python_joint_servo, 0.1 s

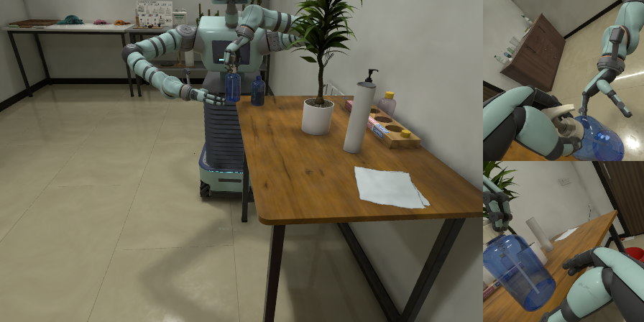R joints 87 62 -77 96 5 22 143, 601 -17 803, -34 92 -21, 94 35 0, 81, tips 13 -7 104, 18 86 105, 3 85 105. L joints 115 58 -64 104 107 -83 59, 589 32 915, 0 0 -100, -76 65 0, 21, tips 12 -22 104, 20 -55 105, 4 -55 105. Torso joints 69. Base. Camera 1761 100 1180, -87 -2 -49, -3 100 2
right.servo_j([1.521, 1.085, -1.348, 1.677, 0.091, 0.383, 2.501])
right.gripper.move(0.081)
right.move_thumb(0.013, -0.007, 0.104)
right.move_index(0.018, 0.086, 0.105)
right.move_middle(0.003, 0.085, 0.105)
left.servo_j([2.005, 1.008, -1.117, 1.813, 1.874, -1.448, 1.026])
left.gripper.move(0.021)
left.move_thumb(0.012, -0.022, 0.104)
left.move_index(0.020, -0.055, 0.105)
left.move_middle(0.004, -0.055, 0.105)
torso.move(0.069)
base.move(0.000, 0.000, 0.000)

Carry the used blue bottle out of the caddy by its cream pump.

right.servo_j([1.521, 1.084, -1.349, 1.675, 0.091, 0.384, 2.501])
right.move_thumb(0.012, -0.008, 0.104)
left.servo_j([2.005, 1.007, -1.117, 1.811, 1.874, -1.448, 1.025])
left.gripper.move(0.006)
left.move_thumb(0.014, -0.042, 0.098)
left.move_index(0.018, -0.045, 0.102)
left.move_middle(0.005, -0.046, 0.101)
base.move(0.001, -0.002, 0.023)
